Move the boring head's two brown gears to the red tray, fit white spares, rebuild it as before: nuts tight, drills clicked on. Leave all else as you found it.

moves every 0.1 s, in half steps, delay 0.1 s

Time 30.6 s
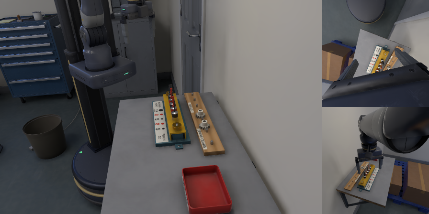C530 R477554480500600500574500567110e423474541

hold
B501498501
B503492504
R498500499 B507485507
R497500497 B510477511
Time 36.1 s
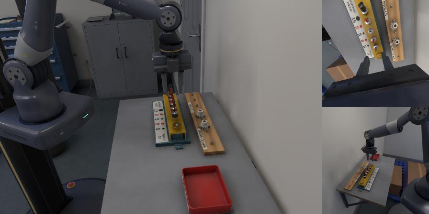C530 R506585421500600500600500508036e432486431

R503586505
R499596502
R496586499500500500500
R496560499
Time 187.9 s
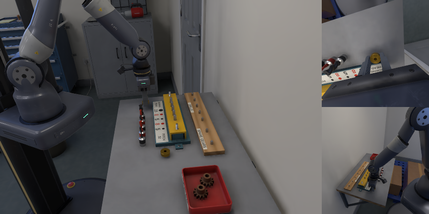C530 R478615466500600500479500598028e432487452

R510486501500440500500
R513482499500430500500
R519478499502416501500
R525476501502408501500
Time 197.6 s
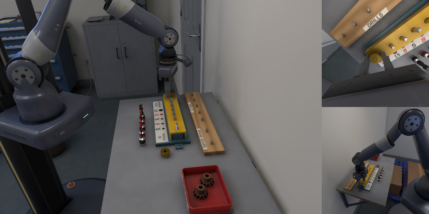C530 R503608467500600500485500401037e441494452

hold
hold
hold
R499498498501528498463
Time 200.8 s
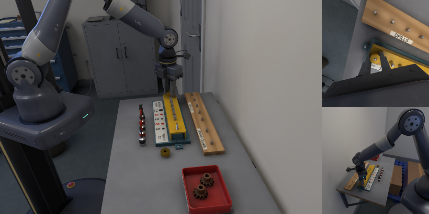C530 R503608467500600500562500421031e441494452

R496500499499458502500
R496500499499418502500
R499498498500396500500
R499498498502388501500
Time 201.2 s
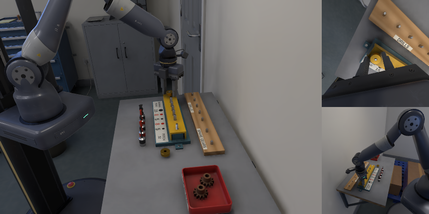C530 R503609467500600500593500463038e442494452

R496498499502388501500
R496500499500388500500
R498498499500388500500
R498498499502388501500
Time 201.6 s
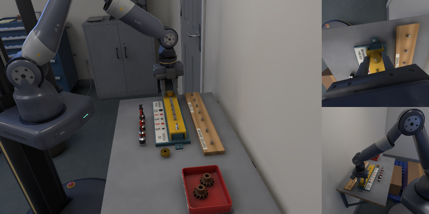C530 R503609467500600500590500544038e441494452

R499498498502386501500
R499498498502384501500
R498498499500388500500
R498500499500388500500
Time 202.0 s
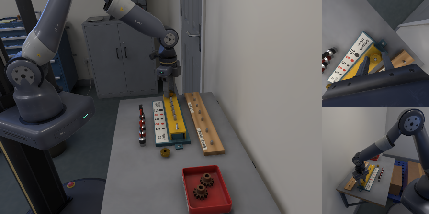C530 R503608467500600500526500597038e441494452

R498500499502388501500
R498498499502386501500
R498498499500386500500
R498498499500388500500
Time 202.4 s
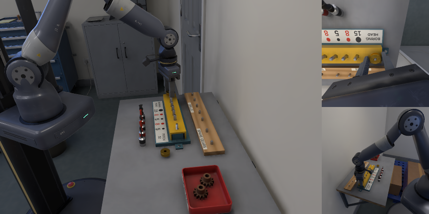C530 R503608467500600500445500583038e442494452

R499498498502386501500
R499498498502386501500
R498500499501386498500
R498500499501388498500
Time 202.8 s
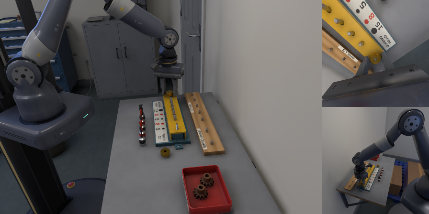C530 R503609467500600500401500513038e442494452

R498498499500386500500
R499498498500386500500
R498498499502388501500
R498498499502388501500
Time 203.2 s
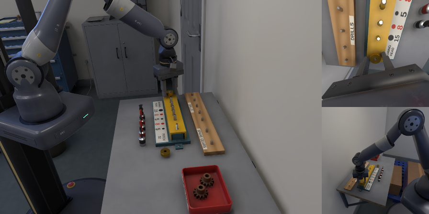C530 R503609467500600500424500435038e442494452

R498498499500388500500
R496498499500404500500
R496498499500428500500
R499500498500460500500
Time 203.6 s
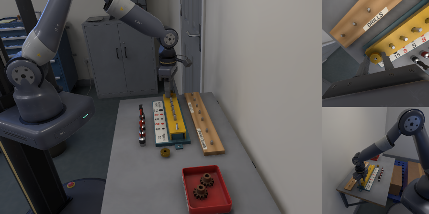C530 R503608467500600500484500401038e441494452

hold
hold
R498498499
R498498499501506498462
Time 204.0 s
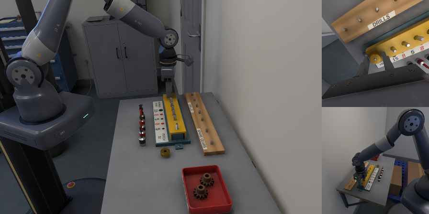C530 R503609467500600500491500400038e442494452

R498498499501528498500
R498498499500556500500
R498498499500584500500
R498498499500604500500
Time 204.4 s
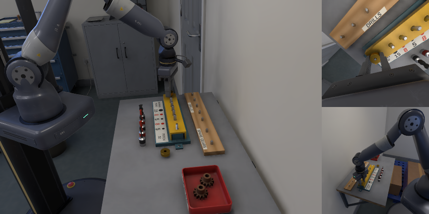C530 R503609467500600500454500411027e441494452

R498498499500612500500
R499498498500612500500
R499498498500614500500
R499498498498614499500
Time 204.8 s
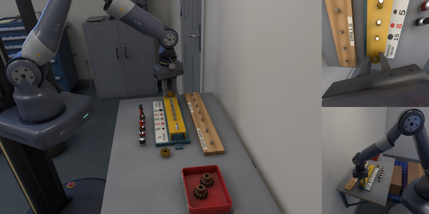C530 R503609467500600501403500476027e442494452

R499498498498612499500
R496498499500612500500
R496498499500614500500
R496498499498616501500
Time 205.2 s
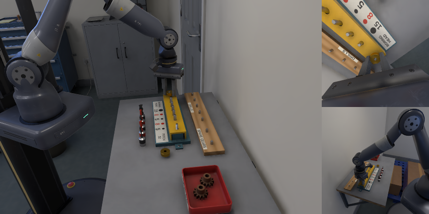C530 R503609467500600501417500556027e441494452

R496498499498614501500
R496498499500612500500
R496498499500614500500
R496498499500612500500
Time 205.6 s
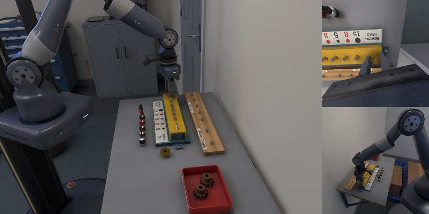C530 R503609467500600500488500599027e442494452

R496498499500612500500
R496498499498614501500
R496498499498612501500
R496498499498614499500
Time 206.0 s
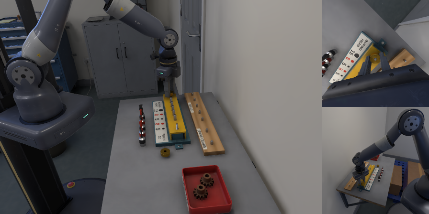C530 R503609467500600500567500575027e442494452

R496498501498612499500
R496498501499614502500
R496498501499614502500
R498498501499614502500
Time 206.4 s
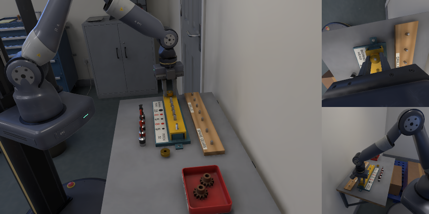C530 R503609467500600500600500499027e442494452

R498498501499612502500
R498498501499610502500
R498498499499594502500
R498498499500566500511
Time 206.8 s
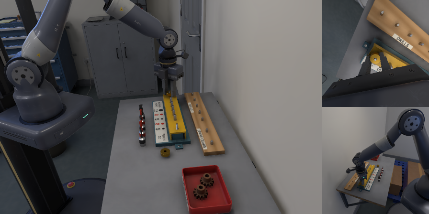C530 R503609467500600500570500429027e442494452

R498498499500512500500
R498498499499458502500
R498498499499418502500
R498500499500396500500
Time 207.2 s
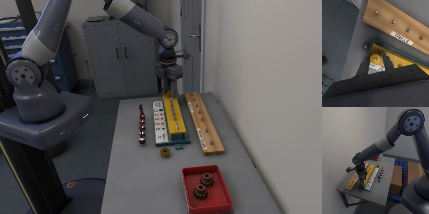C530 R503609467500600500583500444038e442494452

R498500499502388501500
R498498499502386501500
R499498498500388500500
R497498497500388500500
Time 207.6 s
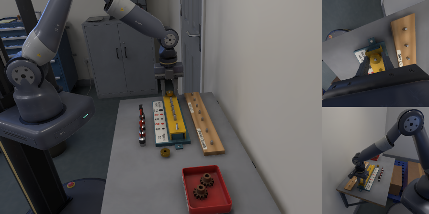C530 R503609467500600500597500525038e442494452

R496498499502386501500
R498498499502388501500
R498500499500388500500
R498500499500386500500
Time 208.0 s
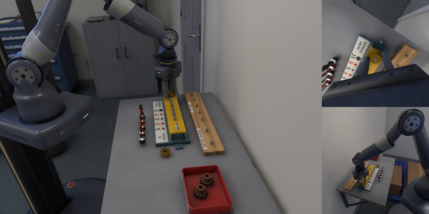C530 R503609467500600500546500589038e442494452

R498498499502386501500
R499498498502388501500
R499498498500388500500
R498498499500386500500
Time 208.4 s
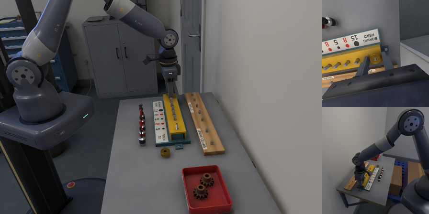C530 R503609467500600500463500593038e442494452

R498498499502386501500
R498498499502388501500
R498500499500388500500
R498500499501388498500
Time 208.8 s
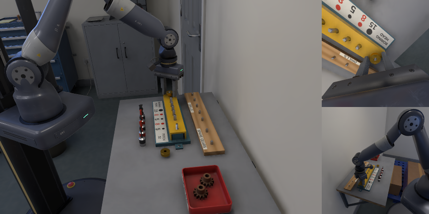C530 R503609467500600500406500534038e442494452

R498498499502388501500
R499498498502386501500
R499498498500386500500
R496498499500388500500
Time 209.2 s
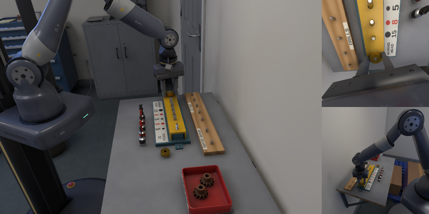C530 R503609467500600500412500452038e442494452

R498498499500386500500
R498500499502392499500
R498498499502404501500
R499498498500428500500
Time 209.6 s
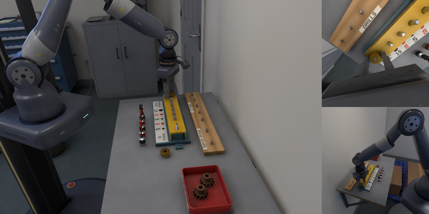C530 R503609467500600500473500404038e442494452

R498498499500458500500
hold
hold
hold
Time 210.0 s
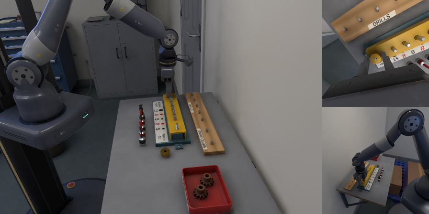C530 R503609467500600500491500400038e442494452

R499500498501528498462
R499500498501560498500
R498498499500586500500
R498498499500602500500
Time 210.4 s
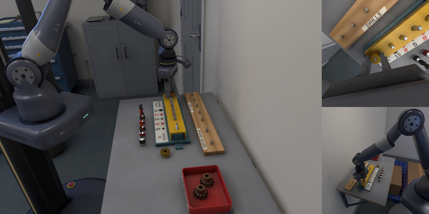C530 R503609467500600500453500412028e442494452

R498498499500610500500
R499498498498614499500
R499498498498614499500
R499498498500614500500
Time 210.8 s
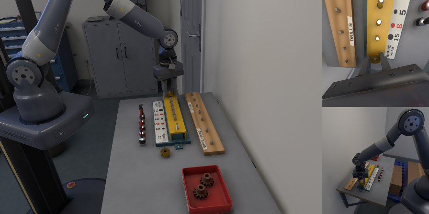C530 R503609467500600500403500475028e442494452

R499498498500614500500
R497498497500612500500
R497498497500614500500
R496498499499616502500
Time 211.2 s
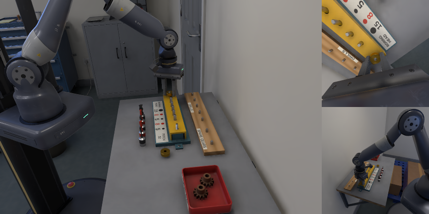C530 R503609467500600501417500556028e442494452

R496498499499614502500
R498498499498614499500
R498498499498614499500
R498498499500614500500
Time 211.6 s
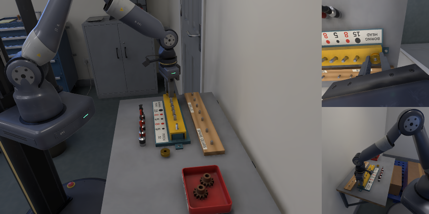C530 R503609467500600501489500599027e442494452

R498498499499612502500
R498498499498612501500
R498498499498614499500
R498498499498612499500
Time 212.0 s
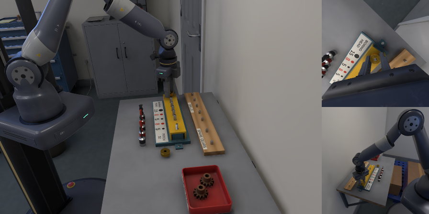C530 R503609467500600500567500574027e442494452

R498498499500612500500
R498498499500614500500
R498498499498614501500
R498498499498612501500
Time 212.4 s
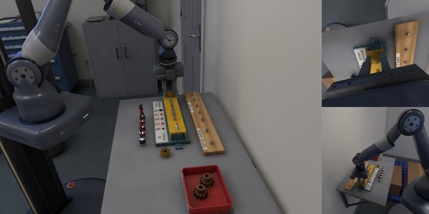C530 R503609467500600500600500499027e442494452

R498498499500614500500
R498498499500612500500
R498498499500594500500
R498498499500568500511
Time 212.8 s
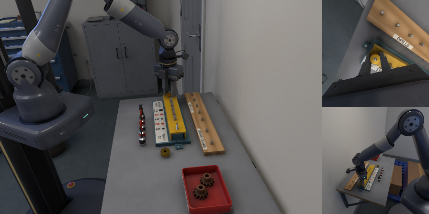C530 R503609467500600500570500429027e442494452

R498498499500514500500
R496498499500458500500
R496498499500418500500
R499498498500396500500
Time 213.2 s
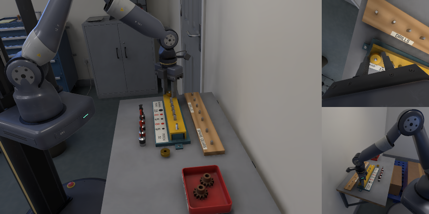C530 R503609467500600500583500444038e442494452

R499498498500388500500
R498500499502386501500
R498500499502386501500
R499498498500386500500
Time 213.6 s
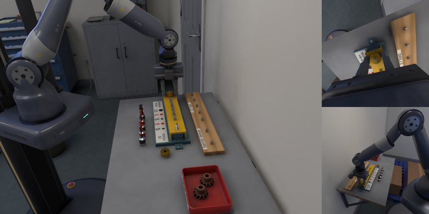C530 R503609467500600500597500525038e442494452

R498498499500386500500
R496498499502388501500
R498498499502386501500
R499498498500386500500
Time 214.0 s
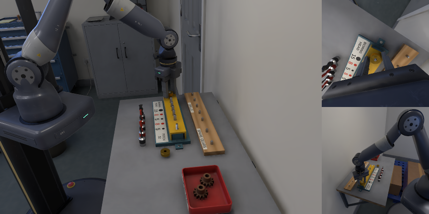C530 R503609467500600500545500589038e442494452

R498500499500388500500
R498500499502386501500
R498498499502388501500
R499498498500386500500
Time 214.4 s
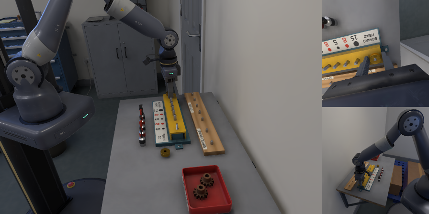C530 R503609467500600500463500593038e442494452

R498498499500388500500
R498498499502388501500
R498498499502386501500
R499498498501388498500
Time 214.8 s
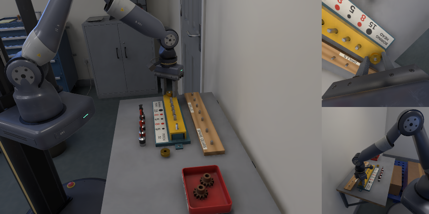C530 R503609467499600500406499534038e442494452

R496500499501388498500
R496500499500388500500
R498498499500384500500
R500498500502386501500
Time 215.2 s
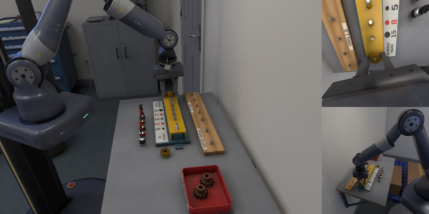C530 R503609467500600500413500451038e442494452

R498498499502388501500
R499498498500390500500
R499498498500406500500
R498498499500434500462
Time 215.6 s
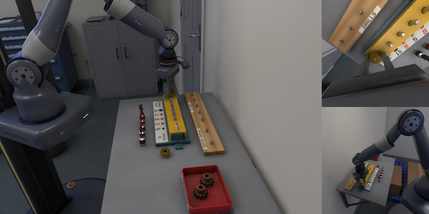C530 R503609467500600500473500404038e442494452

R498500499500490500500
R498500499501544498500
R498500499501586498500
R498500499500608500500
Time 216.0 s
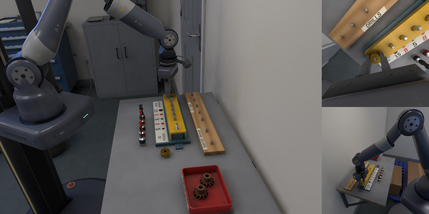C530 R503609467500600500452500412027e442494452

R498500499500616500500
R498500499500618500500
R498500499498618499500
R498500499498618499500
